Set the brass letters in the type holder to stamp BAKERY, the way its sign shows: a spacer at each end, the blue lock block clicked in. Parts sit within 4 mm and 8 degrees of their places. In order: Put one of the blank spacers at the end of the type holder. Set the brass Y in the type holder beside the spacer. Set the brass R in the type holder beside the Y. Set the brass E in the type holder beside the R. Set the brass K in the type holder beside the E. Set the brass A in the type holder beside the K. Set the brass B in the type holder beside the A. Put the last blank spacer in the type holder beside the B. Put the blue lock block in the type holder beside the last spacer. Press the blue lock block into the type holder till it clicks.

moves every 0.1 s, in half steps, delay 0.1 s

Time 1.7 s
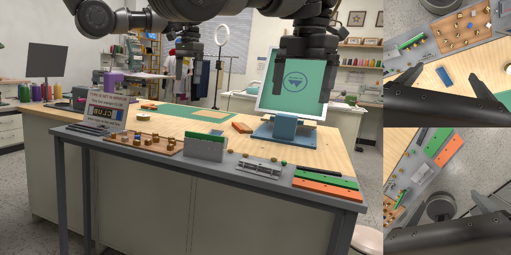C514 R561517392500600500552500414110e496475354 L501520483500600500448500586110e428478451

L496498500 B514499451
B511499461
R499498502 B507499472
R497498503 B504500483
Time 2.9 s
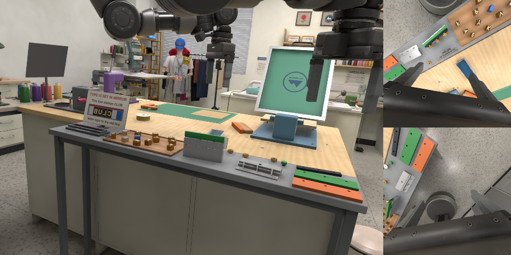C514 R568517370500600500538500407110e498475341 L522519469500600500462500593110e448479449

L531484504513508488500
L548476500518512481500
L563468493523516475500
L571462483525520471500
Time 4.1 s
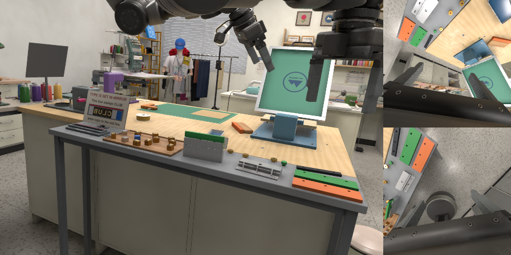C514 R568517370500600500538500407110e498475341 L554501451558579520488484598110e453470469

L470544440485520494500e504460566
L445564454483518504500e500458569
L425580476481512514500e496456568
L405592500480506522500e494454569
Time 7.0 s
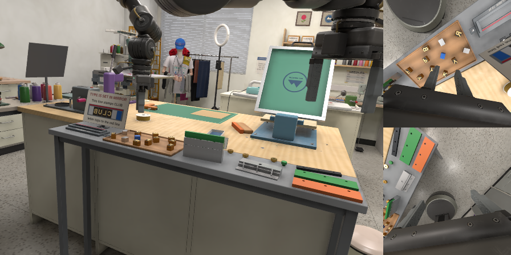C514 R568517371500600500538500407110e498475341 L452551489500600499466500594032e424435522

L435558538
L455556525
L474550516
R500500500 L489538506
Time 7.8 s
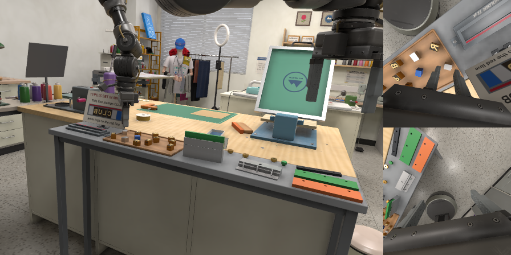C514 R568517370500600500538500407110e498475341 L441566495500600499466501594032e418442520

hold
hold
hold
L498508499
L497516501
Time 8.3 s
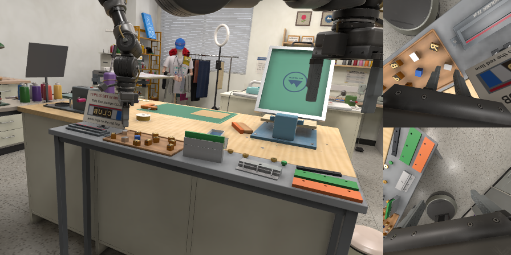C514 R568517370500600500538500407110e498475341 L441566495500600499466500594032e418442519

L497526501
L499530502
L500526500
L500514500503500499468
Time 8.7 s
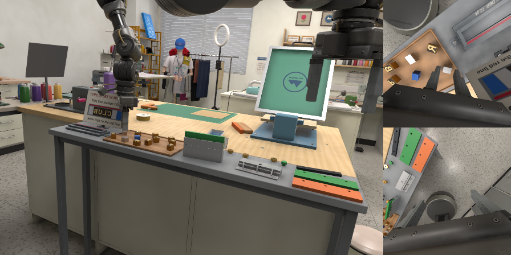C514 R568517370500600500538500407110e498475341 L440570495500600499466500594032e418446517

L501506498
hold
hold
hold
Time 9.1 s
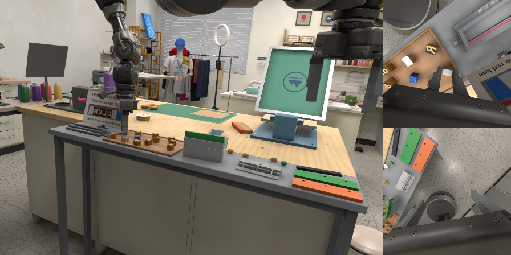C514 R568517370500600500538500407110e498475341 L441572495500600501466500594021e419447516

hold
L500496500
L500486500e503486508
L498470499
L491454501499504502500
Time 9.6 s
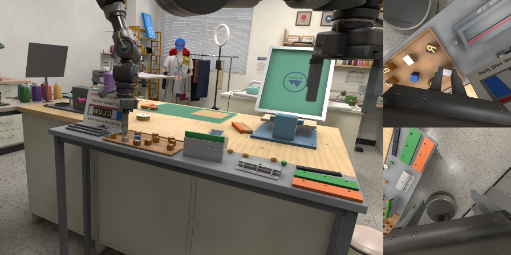C514 R568517370500600500538500407110e498475341 L441570495500600501466500594020e419445518

L479446504499510502500
L448456511498522499500
L415472519500536500500
L387490523500546500500
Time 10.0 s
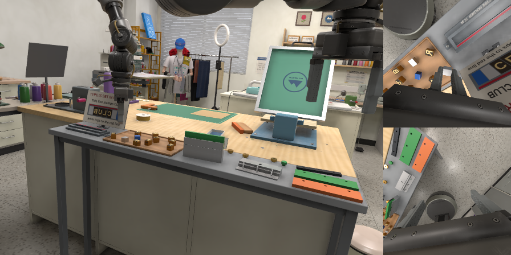C514 R569517370500600500538500407110e498475341 L434561497500600500476500597020e414439522

L380496525500552500500
L377500526498552499500e415478509
L379500527500552500500e415482502
L386506527500548500500
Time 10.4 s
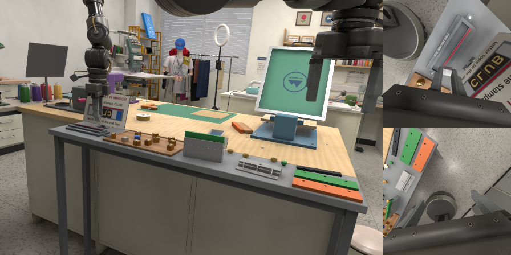C514 R568517370500600500538500407110e498475341 L410561502500600500511500599020e398434525

L399512522500544500500
L424520517500534500500e463508491
L448524511500524500500
L472524506500512500500
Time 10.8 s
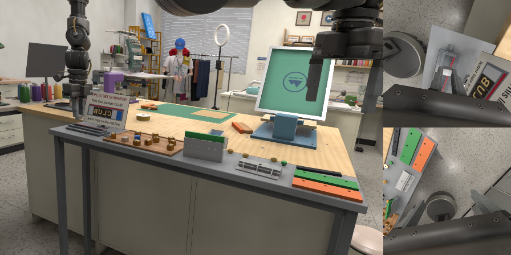C514 R568517370500600500538500407110e498475341 L390564506500600500540500592020e386434524

L488520502
L498512499
L500506500
hold
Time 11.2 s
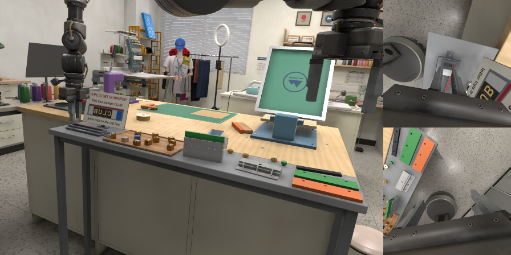C514 R568517370500600500538500407110e498475341 L389567507500600500541500591020e386436523

hold
L500500500500502500500
hold
hold
L501504498
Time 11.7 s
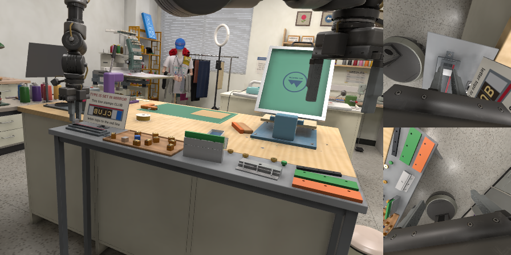C514 R568517370500600500538500407110e498475341 L389568507500600500542500591020e386436523

L501508498
L498512499
L497512501
L495512502
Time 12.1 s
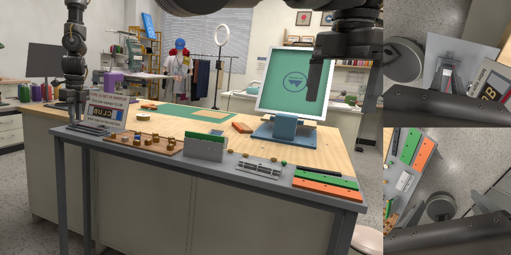C514 R568517370500600500538500407110e498475341 L389569507500600500542500591020e387438522

L492510503
L493506501
hold
hold
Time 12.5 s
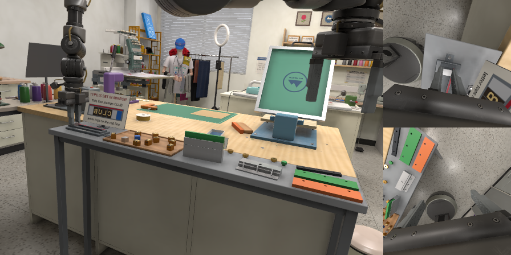C514 R568517370500600500538500407110e498475341 L387571507500600500542500591020e387439521

L500500500500500500511
hold
hold
hold
hold
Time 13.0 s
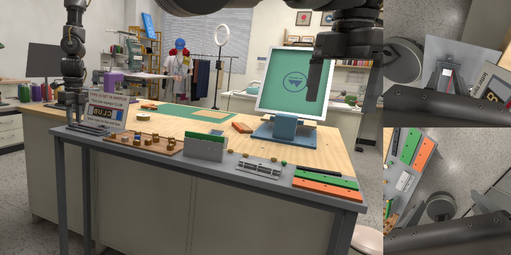C514 R568517370500600500538500407110e498475341 L387571507500600500542500591031e387439521

L500490500
L503478499
L517472494500504500500
L540476486500508500500
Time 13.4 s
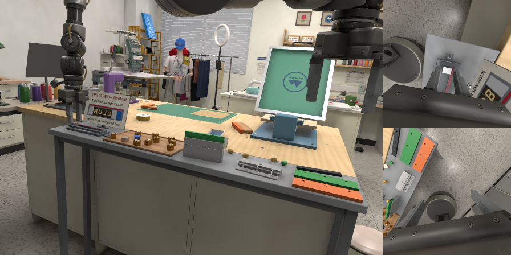C514 R568517370500600500538500407110e498475341 L388568507500600500542500591031e386438522

L578486473500516500500
L606496463500524500500e558512502
L628500457500530500500
L631500458500530500500
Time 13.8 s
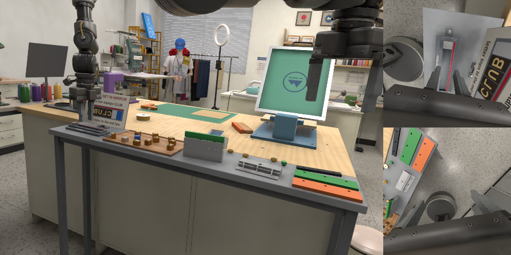C514 R568517370500600500538500407110e498475341 L408566500500600500556500583031e396438523

L630500455500530500500
L633500454500530500500
L630500455502530501500e604524477
L632498456500530500500e611520471
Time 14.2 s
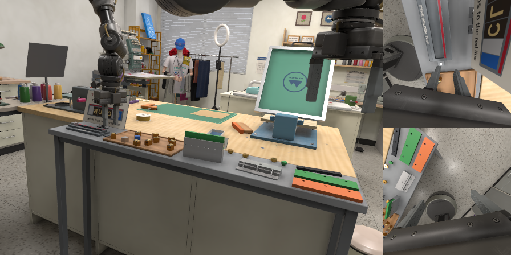C514 R568517370500600500538500407110e498475341 L431566492500600500570500571031e408442521

L632498456500530500500
L628500457500528500500
L618500459500526500500
L606500463500524500500
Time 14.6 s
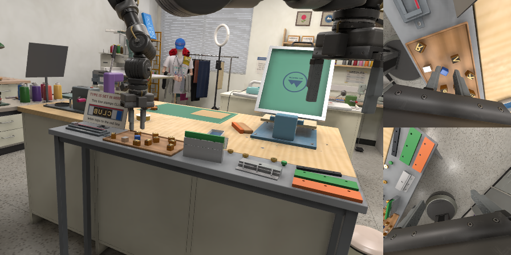C514 R568517370500600500538500407110e498475341 L458566483501600500583500555031e430446514

L580500472502520501500
L555500481500512500500
L530498490500506500500
L512498496
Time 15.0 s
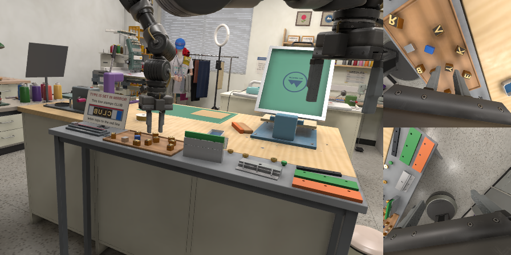C514 R568517370500600500538500407110e498475341 L472566478500600500589500545031e443448506

L503500499
hold
hold
hold
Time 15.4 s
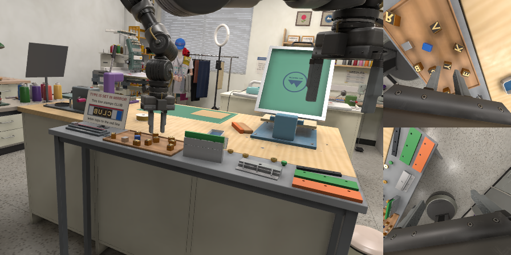C514 R568517370500600500538500407110e498475341 L473566478500600500590500544031e444448505

L499508502
L497516501
L498526499e506514485
L500530500e509516482
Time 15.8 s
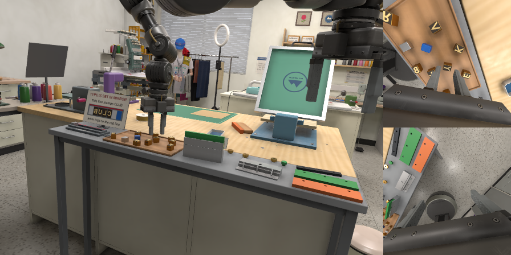C514 R568517370500600500538500407110e498475341 L473568478500600500590500544031e444449505

L501526498
L500514500500498500469
L500504500
L500500500500500500500
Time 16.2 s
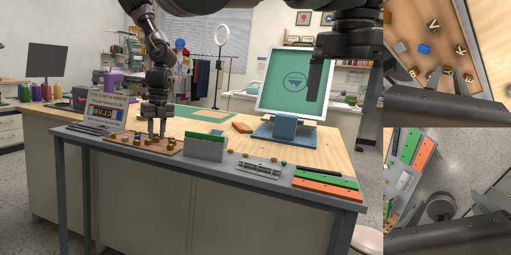C514 R568517370500600500538500407110e498475341 L473572478500600500589500545031e446452502

hold
hold
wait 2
L500488500
L498474499
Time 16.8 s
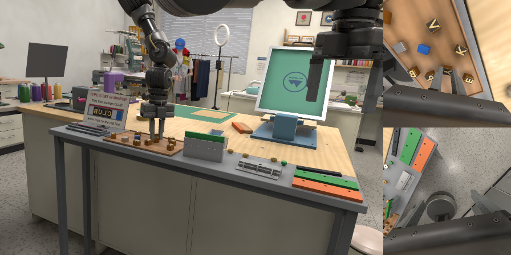C514 R568517370500600500538500407110e498475341 L473572478500600500590500545020e446452502

L492462503500498500500
L477460508500494500500
L445472519500486500500
L411488529500478500500
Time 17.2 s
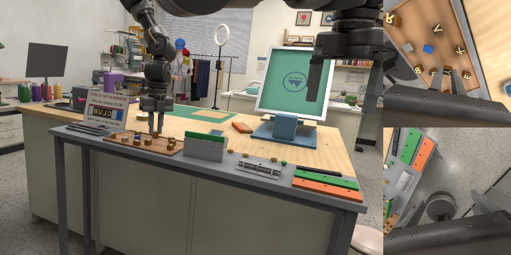C514 R568517370500600500538500407110e498475341 L471566479500600500589500546020e443447506

L386498536500474500500e412488547
L375498542500470500500e404482545
L371500541500470500500e397480541
L367500541500468500500e395480535
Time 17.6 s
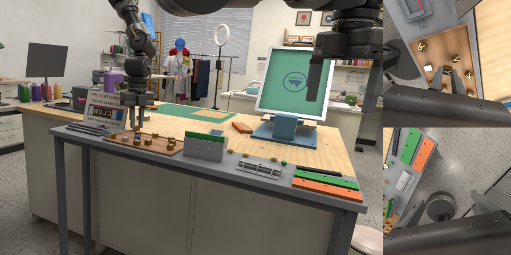C514 R568517371500600500538500407110e498475341 L451564486500600500579500561020e427444516

L370500540500468500500
L371498541498470499500
L373500542498470499500
L373500542500470500500
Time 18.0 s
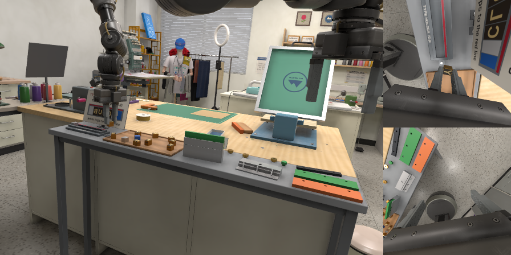C514 R568517370500600500538500407110e498475341 L424565494500600500564500577020e406440522

L380502540500472500500
L396502533500476500500
L420506526500480500500e466492499
L446510517502486501500
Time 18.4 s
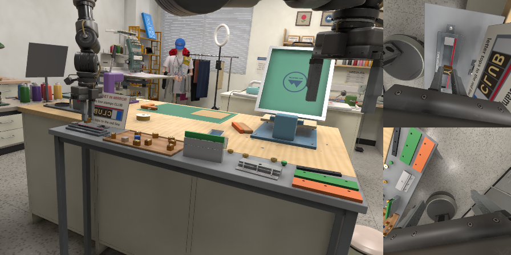C514 R568517370500600500538500407110e498475341 L400565502500600500548500588020e390436523

L472512510
L488510504500498500500
hold
L498502499
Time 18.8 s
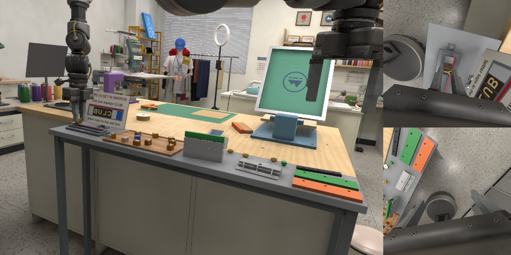C514 R568517370500600500538500407110e498475341 L393567505500600500542500591020e388437523

hold
hold
hold
L502504501
L500508500
